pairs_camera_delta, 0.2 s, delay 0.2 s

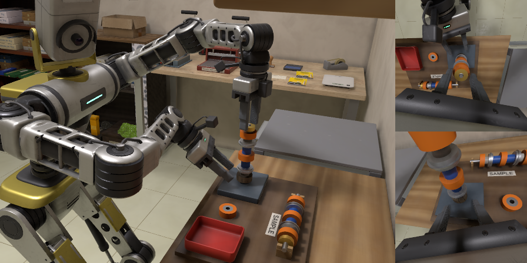R 82 105 966, 74 64 20, -10 40 -91, 54. L 129 -24 904, -2 91 42, 59 -32 74, 42. Base. Camera 554, 2 -91 -41

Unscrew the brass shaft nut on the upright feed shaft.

R: position x=+4 y=+19 z=+9 rotation rx=+0.2 ry=+0.0 rz=-0.2 | L: position x=+0 y=+7 z=+3 rotation rx=-0.1 ry=-0.1 rz=-0.1 | base forward=+0 left=+0 turn_left=+0.0
